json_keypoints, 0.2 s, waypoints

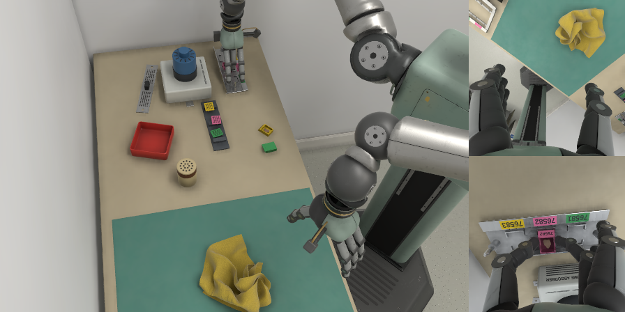R 31 -730 33, 4 4 -100, 58 81 5, 24, tips 0 -22 145, 23 84 142, 0 20 146, -23 83 143. L 479 -80 274, 0 0 -100, 0 -100 0, 126, tips 0 76 145, 23 -74 147, 0 -74 147, -23 -74 147. Base. Camera 909 22 1101, -45 -36 -81, -67 74 4
{"right": {"points": [26.3, -734.6, 152.5, 17.9, -747.9, 31.5, 43.4, -712.1, 33.8], "thumb": [0.0, -21.7, 144.7], "index": [23.0, 84.1, 142.4], "middle": [0.0, 19.9, 146.3], "ring": [-23.0, 83.0, 142.6]}, "left": {"points": [478.9, -80.0, 394.4, 478.6, -152.8, 274.3, 478.7, -6.7, 274.6], "thumb": [0.0, 75.7, 144.9], "index": [23.0, -74.0, 146.6], "middle": [0.0, -74.0, 146.6], "ring": [-23.0, -74.0, 146.6]}, "base": [0.0, 0.0, 0.000]}

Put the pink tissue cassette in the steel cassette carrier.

{"right": {"points": [26.3, -734.3, 148.5, 22.2, -741.9, 28.0, 39.1, -718.1, 29.4], "thumb": [0.0, -17.8, 142.8], "index": [23.0, 83.8, 142.6], "middle": [0.0, 13.4, 143.6], "ring": [-23.0, 83.5, 142.4]}, "left": {"points": [479.1, -79.5, 394.5, 479.0, -152.5, 274.5, 479.0, -6.4, 274.6]}, "base": [-0.5, -0.8, 0.000]}
